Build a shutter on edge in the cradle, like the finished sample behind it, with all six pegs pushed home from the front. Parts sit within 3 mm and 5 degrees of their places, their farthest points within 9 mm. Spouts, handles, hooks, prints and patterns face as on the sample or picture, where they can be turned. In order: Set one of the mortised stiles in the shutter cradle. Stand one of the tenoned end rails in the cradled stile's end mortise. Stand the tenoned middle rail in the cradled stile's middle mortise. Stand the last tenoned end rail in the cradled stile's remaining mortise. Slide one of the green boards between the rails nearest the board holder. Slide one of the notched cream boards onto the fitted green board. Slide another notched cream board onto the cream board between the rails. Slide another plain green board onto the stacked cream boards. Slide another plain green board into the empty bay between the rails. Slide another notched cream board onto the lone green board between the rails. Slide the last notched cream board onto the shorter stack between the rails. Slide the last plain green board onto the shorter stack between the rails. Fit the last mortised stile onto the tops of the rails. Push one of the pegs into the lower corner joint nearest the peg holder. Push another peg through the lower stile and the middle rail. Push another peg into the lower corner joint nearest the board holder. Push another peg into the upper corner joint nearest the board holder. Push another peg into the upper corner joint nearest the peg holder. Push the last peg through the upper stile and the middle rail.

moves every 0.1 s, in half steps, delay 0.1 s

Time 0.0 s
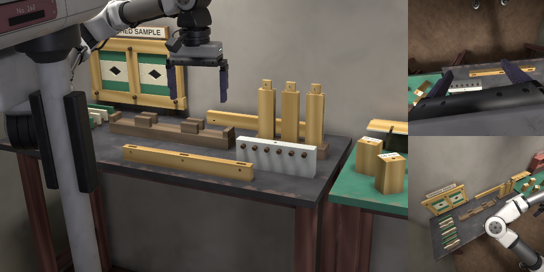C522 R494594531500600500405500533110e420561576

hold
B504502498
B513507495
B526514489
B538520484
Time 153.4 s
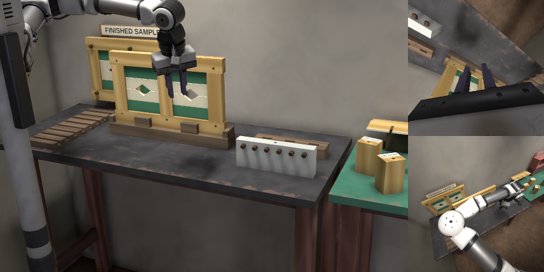C522 R479610590502596526405510470026e395542607

R565540450510536505500
R567542452510536505500
R568544454512538504500
R570546457511538502500
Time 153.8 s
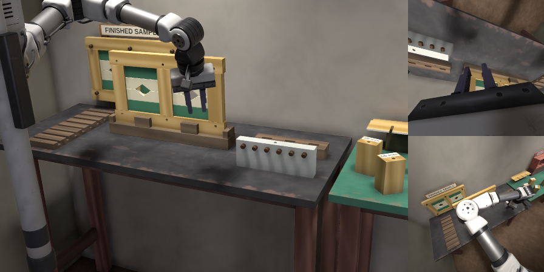C522 R493619579506594533400508496026e413545604

R570546461511538502500
R571550470512538504500
R570554483512538504500
R562556503511534502500
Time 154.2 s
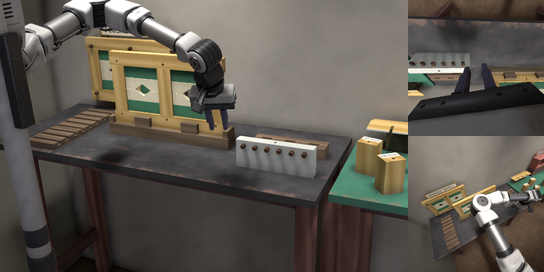C522 R508629571513591538403504524026e429550598

R549554521508530502500
R531546530506520501500
R519532529
R508516516
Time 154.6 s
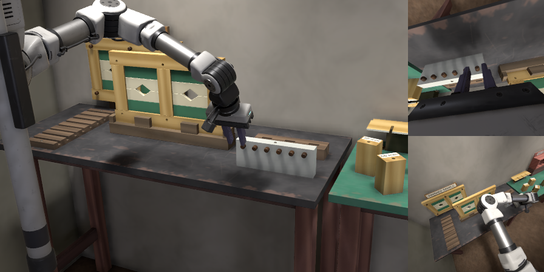C522 R518640574520589541410500544026e436556596

hold
hold
R498500501
hold
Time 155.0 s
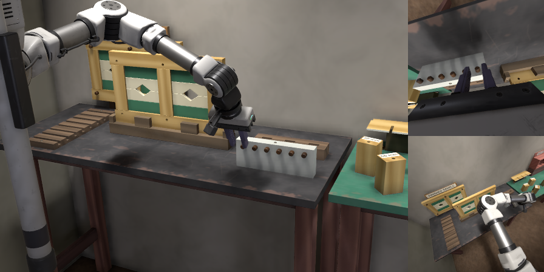C522 R519642576520589541410500544026e436557596

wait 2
R505510508
R509520518
R510526522
R508522519500502500500
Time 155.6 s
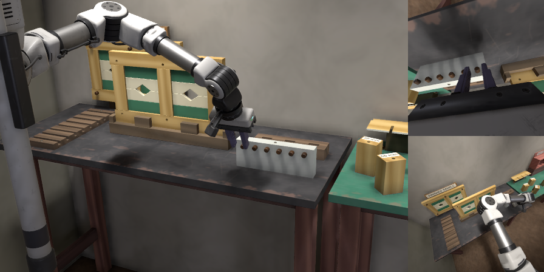C522 R520644577520589541410500544026e436558596

R505512511
hold
hold
R500500500502500499474
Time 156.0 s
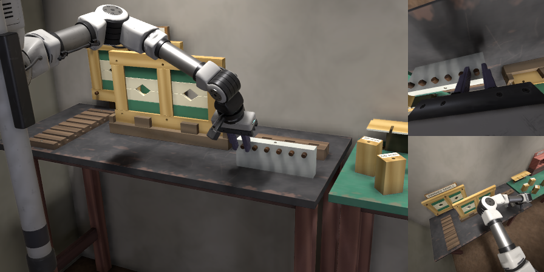C522 R521647580520589541411500545026e436560596

hold
hold
hold
hold
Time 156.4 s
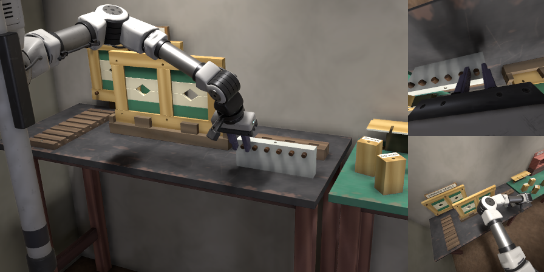C522 R521647580521589541411500545020e436560596

hold
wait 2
R497500492
R492502484
R488502474
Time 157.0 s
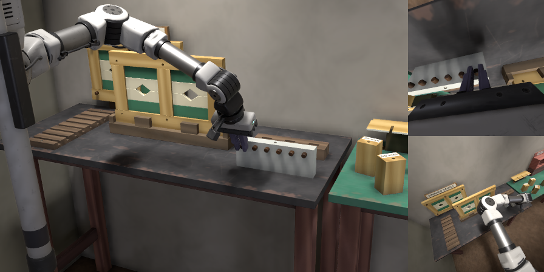C522 R521647580521589541411500545011e436560596

R485502469
R484500468
R480498473498500501500e498502501
R468494495e479496511
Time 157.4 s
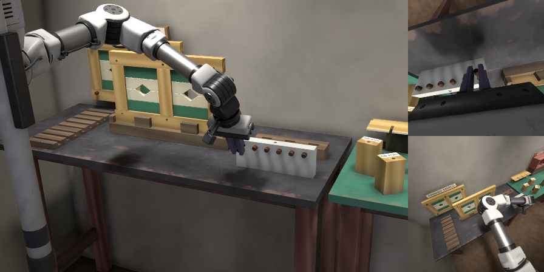C522 R518647574521589541411500545011e437559596

R455488519497498502500e458486523
R447480551e435480533
R445474574497500502500
R451476589497500502500
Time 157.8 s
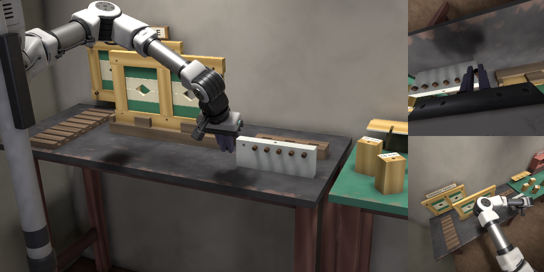C522 R510644577520589540411500545011e429557600

R458478594497500502500
R465484597497500502500
R471492598497500502500
R480510587497498502500
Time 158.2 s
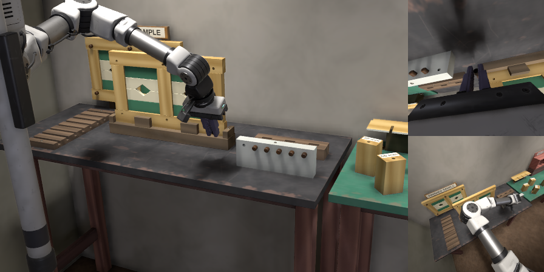C522 R501640596518591538411499545011e413553606

R488526570
R499534546498500501500
R505528530
R506516513
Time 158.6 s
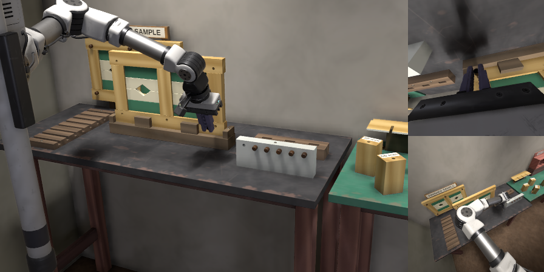C522 R498644611517592536410499544011e407555608

hold
hold
hold
hold
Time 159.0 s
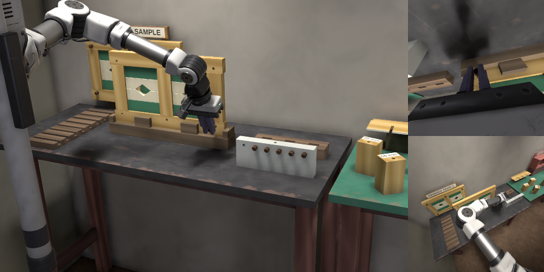C522 R499646613517592536410499544011e407557608

R503500505
R505502511502500499500
R505502511
R505500511
R506500513
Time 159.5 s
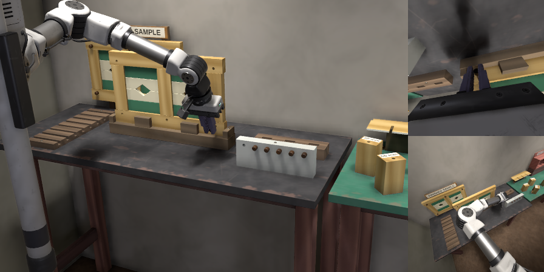C522 R500646614517591537410499544011e408557608

R508500519502498499500
R512500526
R512500530
R511500528505500497500
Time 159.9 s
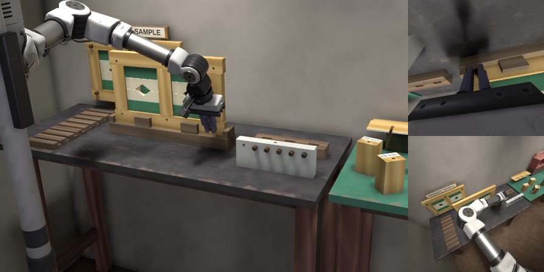C522 R500646616517592536410499544011e408557608

hold
hold
hold
hold
R509500532517500508500
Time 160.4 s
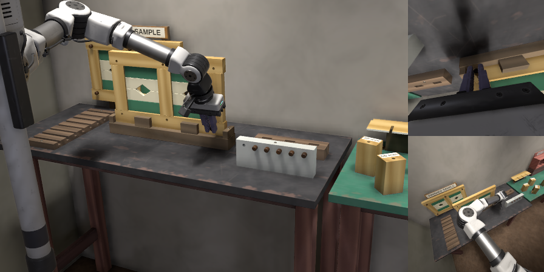C522 R500646616516592535410499544011e409558608

R508500535527498523500
R505500530528498532500
R504498524523498528500
R505498523510500505500
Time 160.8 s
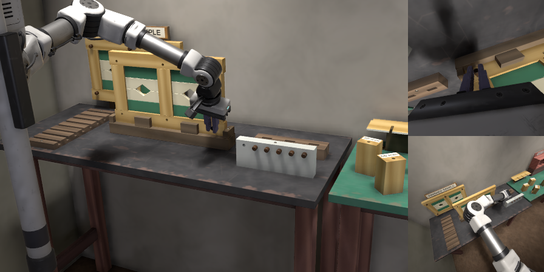C522 R501646617500589547412478542011e418556604

R505498523496500479500
R505498523489502464500
R504498521488500460500
R506498520489500462500
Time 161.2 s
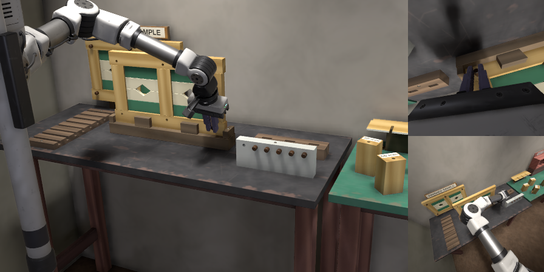C522 R501646618512590541411492544011e414556606

R506498520488500463500
R506498520487500461500
R506498520489498464500
R503498519501498490500
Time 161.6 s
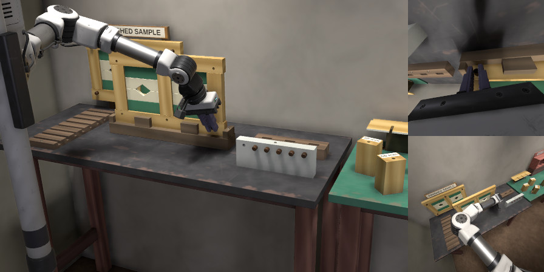C522 R502646618536588530413521544011e399560610

R503498519514496517500
R501498521522496534500
R501498521522496534500
R503498519514498522500
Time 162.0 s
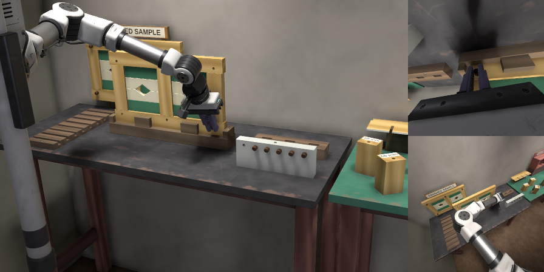C522 R502646618524590536410507544011e403559609

hold
hold
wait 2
R505498523
R509500525502498499500
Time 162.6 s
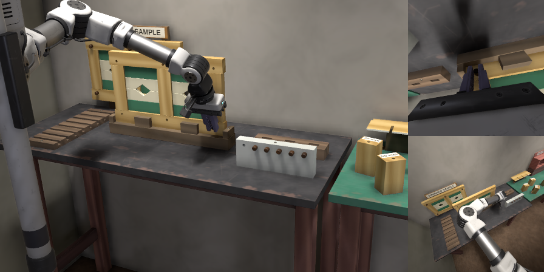C522 R501646618518591538410499544011e409557607

hold
hold
R507500522
hold
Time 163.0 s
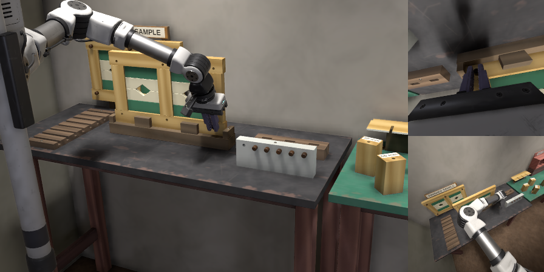C522 R502646619517591537410499543011e409557607

hold
hold
R509500528
R511500536
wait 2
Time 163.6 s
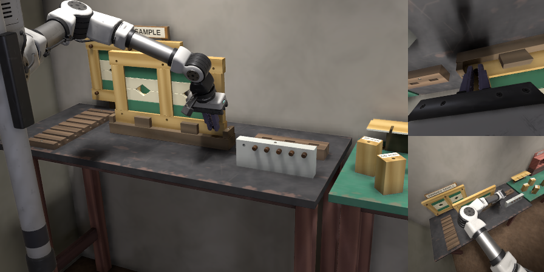C522 R502646620517592536410499543011e410558607

R510500530
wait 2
R505500516503500498500
R502500503502502499515
R500500500
hold
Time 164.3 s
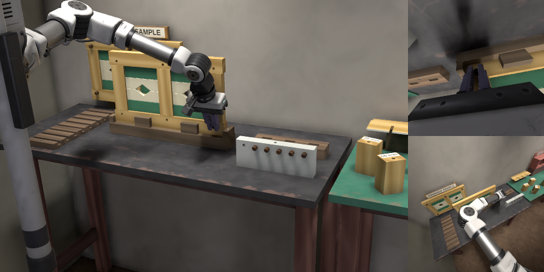C522 R502646620517592536410499544011e410557607

hold
R500500500500500500500
hold
hold
hold
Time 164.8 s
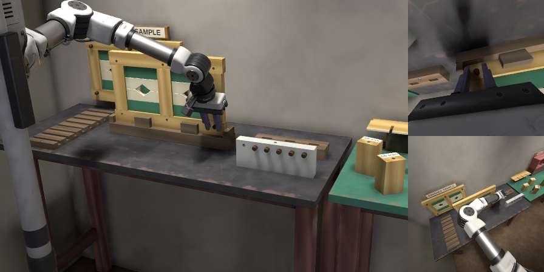C522 R502646620517591537410499544026e409557607

R492492484
R488484463
R494476435502500499500e501484497
R508474416
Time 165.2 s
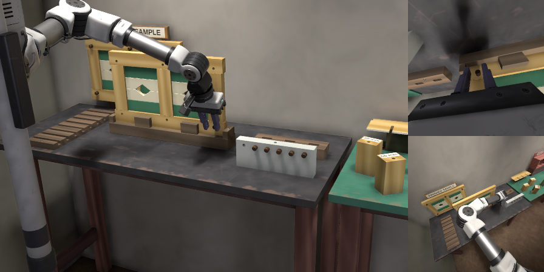C522 R501644615518591537410499544026e408556607

R528472410502502499500
R545472411503502498500
R554480410
R558488410502500499500
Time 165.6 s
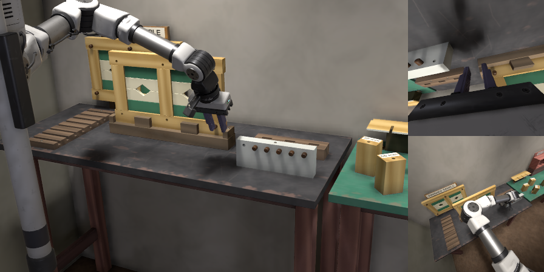C522 R507638596519590539411500545026e415553605

R559496411502500499500
R558502412503500498500
R554504422
R549506432
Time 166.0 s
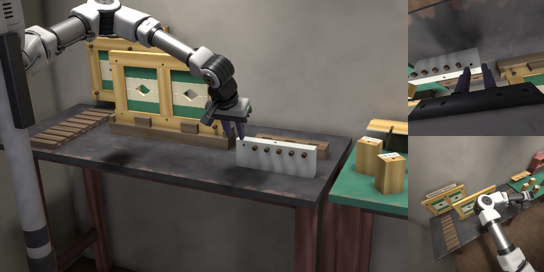C522 R519638578520589540411500545026e432554598

R537508454502500499500
R525512476
R516518502
R511520514
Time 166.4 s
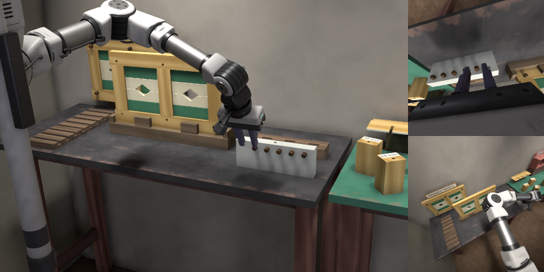C522 R526640570520589541410500544026e442556592

R506514513
hold
hold
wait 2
R505510511501502502500
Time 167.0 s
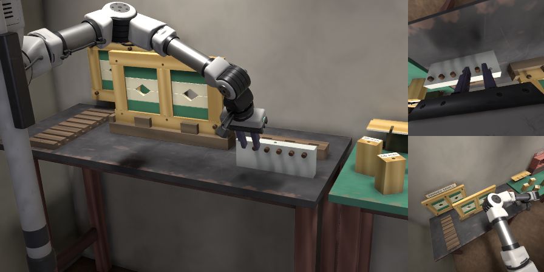C522 R527642572521589541410500545026e442558591

R510520520
R512524523
R510520520
R506512513
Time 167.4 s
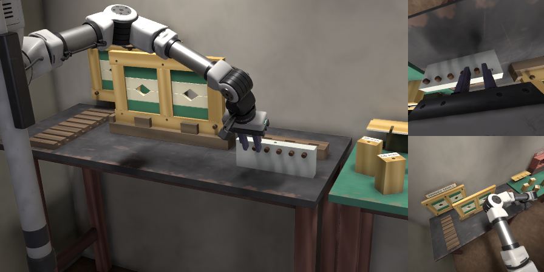C522 R528645575520589541411499545026e443560591

hold
hold
R499500498500500500474
hold
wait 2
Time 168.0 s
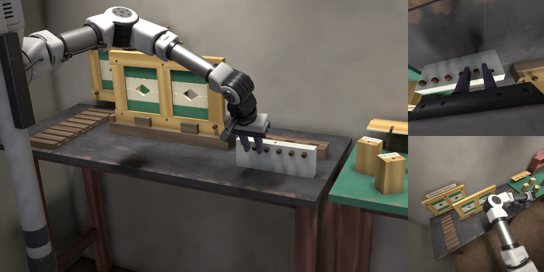C522 R529647576520589541411499545026e443561591

hold
hold
hold
hold
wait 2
